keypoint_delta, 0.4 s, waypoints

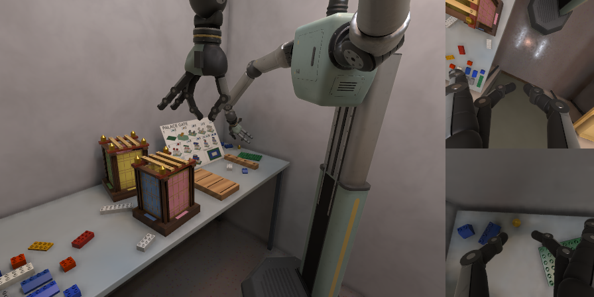R 137 510 1620, 30 83 47, 85 -1 -53, 40, tips 0 -30 145, 23 102 129, 0 28 147, -23 101 131. L -35 109 529, 0 100 0, 96 0 -29, 12, tips 0 15 145, 23 -95 136, 0 -14 147, -23 -103 129. Base. Camera 604, 1 34 94, 100 -4 0

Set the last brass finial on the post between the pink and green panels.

R516549537503495509510495503t500500500i500500500m500501500r500501498 L500500500496500501504500499t500500500i500496497m500500500r500500500 B500500500
